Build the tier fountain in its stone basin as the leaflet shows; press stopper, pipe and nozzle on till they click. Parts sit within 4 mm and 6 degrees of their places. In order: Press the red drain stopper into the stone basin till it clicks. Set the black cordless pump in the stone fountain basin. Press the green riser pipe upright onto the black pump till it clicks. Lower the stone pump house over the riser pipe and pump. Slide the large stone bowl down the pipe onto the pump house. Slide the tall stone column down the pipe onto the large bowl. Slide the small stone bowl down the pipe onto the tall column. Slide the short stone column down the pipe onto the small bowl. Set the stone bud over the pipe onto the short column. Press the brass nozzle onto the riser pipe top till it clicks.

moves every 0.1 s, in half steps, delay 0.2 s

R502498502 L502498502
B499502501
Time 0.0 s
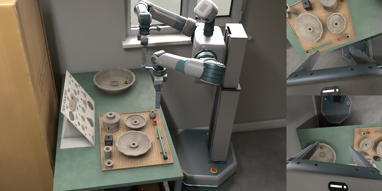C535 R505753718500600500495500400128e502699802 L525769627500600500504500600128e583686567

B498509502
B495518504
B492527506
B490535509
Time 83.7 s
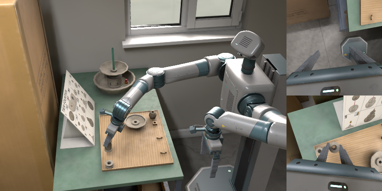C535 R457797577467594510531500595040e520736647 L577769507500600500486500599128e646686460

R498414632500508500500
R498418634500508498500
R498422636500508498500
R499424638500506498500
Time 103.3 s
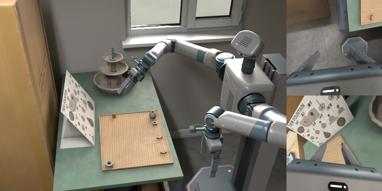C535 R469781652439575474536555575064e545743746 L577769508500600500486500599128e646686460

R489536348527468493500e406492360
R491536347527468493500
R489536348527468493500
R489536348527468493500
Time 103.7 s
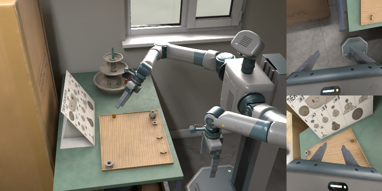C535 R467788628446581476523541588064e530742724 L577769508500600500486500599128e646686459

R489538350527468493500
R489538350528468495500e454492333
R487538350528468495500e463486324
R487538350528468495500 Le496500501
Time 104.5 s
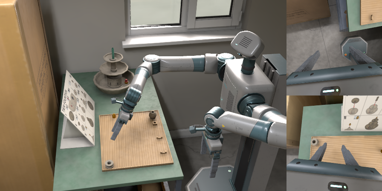C535 R463800580460591487492511599064e517739670 L577769507500600500486500599128e646686460

R489534384516482497500
R491528408510488498500
R492524430
R494520450502496502500
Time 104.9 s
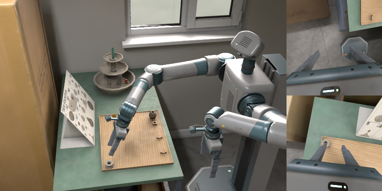C535 R461806560463593492481501598064e521741644 L577769507500600500486500599128e646686460

R496516466
R498514476
R500512486
R501510492
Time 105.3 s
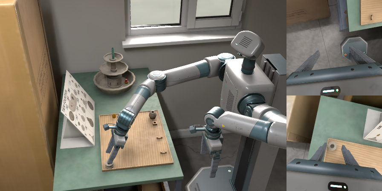C535 R460809553463593493479499598064e524742634 L577769507500600500486500599128e646686460

R502506498
R500504500
R500500502
hold
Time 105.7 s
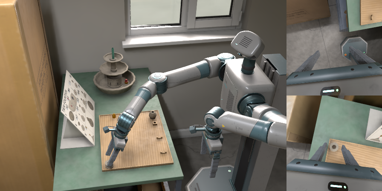C535 R460811552463593493479500598064e525743633 L577769507500600500486500599128e646686460

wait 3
R503496506
R501496506
hold
hold
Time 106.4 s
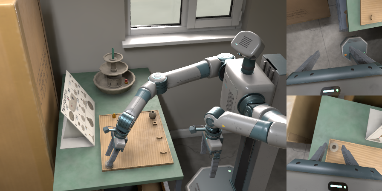C535 R460811552463593492479500598064e525743633 L577769507500600500486500599128e646686460

R503498504
hold
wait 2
R503514504
R505528503
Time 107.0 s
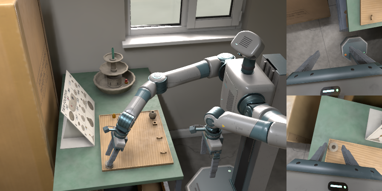C535 R460811552463593492479500598064e525743633 L577769507500600500486500599128e646686460

R505540503
R505542503
R503534504
R503522504
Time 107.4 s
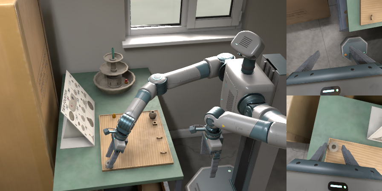C535 R460817552463593492479500598064e525746633 L577769507500600500486500599128e646686460

R502510502
hold
hold
R502498502498498500460
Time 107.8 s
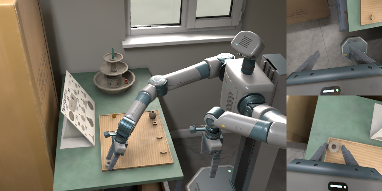C535 R460820553463593492479500598064e525748633 L577769507500600500486500599128e646686460

R503498504498498500460
R501498506500500500460
R503500504500500498490
R503500504500500500490
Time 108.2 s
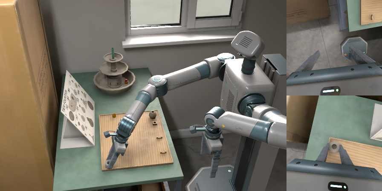C535 R460819553463592491478500598041e525748634 L577769507500600500486500599128e646686460

R503500504500500500490
hold
hold
hold
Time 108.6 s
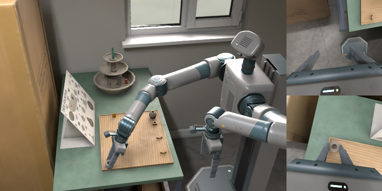C535 R460820553463592491478501598041e525748634 L577769507500600500486500599128e646686460

hold
R503480506
R502460512
R500430535
R500412559500502500500
R497404590500506500500
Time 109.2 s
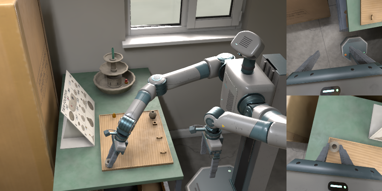C535 R460815554463593492478500598041e524746636 L577769507500600500486500599128e646686460

R496404610500508498500
R496408624500512498500
R496414633502516498500
R496418636502518498500
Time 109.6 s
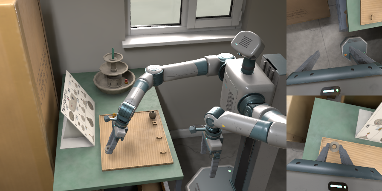C535 R459801569462592493482501598041e519737652 L577769508500600500486500599128e646686460

R494422637502520500500
R495424639500520500500
R495428641500520500500
R496430645500520498500
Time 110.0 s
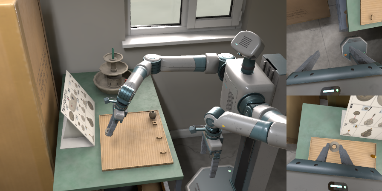C535 R458789589462592497492500600041e517730671 L577769507500600500486500599128e646686460

R496430645500520498500
R496434645500520498500
R494436645502518500500
R496438645502518500500
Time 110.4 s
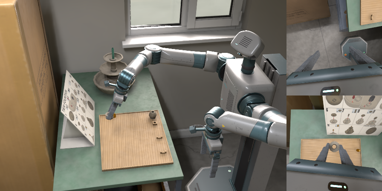C535 R457778612462593500502501600041e518725689 L577769507500600500486500599128e646686459

R496438645502518500500
R496440647500520500500
R496442647500520500500
R496444647500520500500
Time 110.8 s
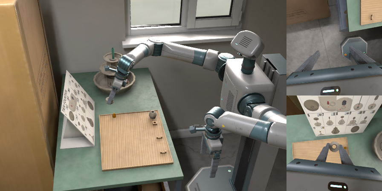C535 R456769634462593504512500599041e522721705 L577769507500600500486500599128e646686459

R496444647500520498500
R496448649500520498500
R494448649500520500500
R494450649502520500500
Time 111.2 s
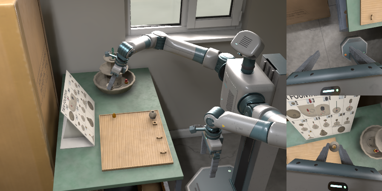C535 R455761657463593508523501597041e528718719 L577769507500600500486500599128e646686459

R494452649502518500500
R496454649502518500500e540482560
R497456651500518500500e542484560
R497460651500520500500e542488556
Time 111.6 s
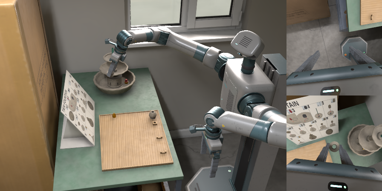C535 R453753680465593512532500595041e535716730 L577769508500600500486500599128e646686459

R497462653500520500500e539492550
R495464653500520502500e536492545
R495468653502520502500
R495470651502518502500
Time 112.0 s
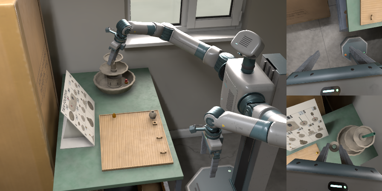C535 R452747703466593515542501591041e541714738 L577769508500600500486500599128e646686459

R496474649502518500500
R497480640500514500500
R499486626500512500500
R499492604500508502500
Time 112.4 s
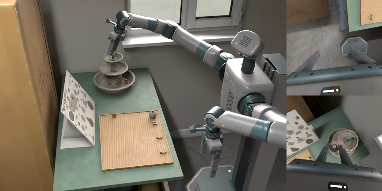C535 R451743727468593518551500586041e546713744 L577769508500600500486500599128e646686459

R499494581
R500496559
R501498544
R501498532
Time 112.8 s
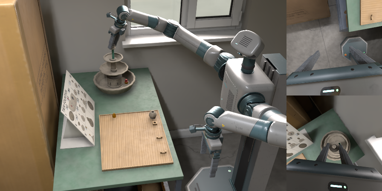C535 R451743741468593519553501584041e548713746 L577769508500600500486500599128e646686459

R502498524
R501498516
R502498512
hold
